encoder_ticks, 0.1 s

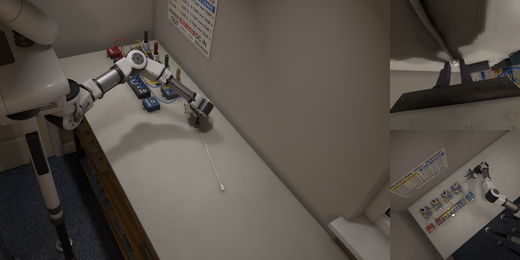R joints -28 100 125 79 -67 -89 48, 866 118 865, 19 74 -65, -97 24 -1, 22. Torso joints 662. Base. Camera 81 -1036 2047, 42 59 -69, 86 -50 10
1732,3187,3467,2946,1288,1039,2599,22,662,0,0,2048

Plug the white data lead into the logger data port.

1732,3187,3467,2946,1288,1040,2599,0,662,0,0,2048
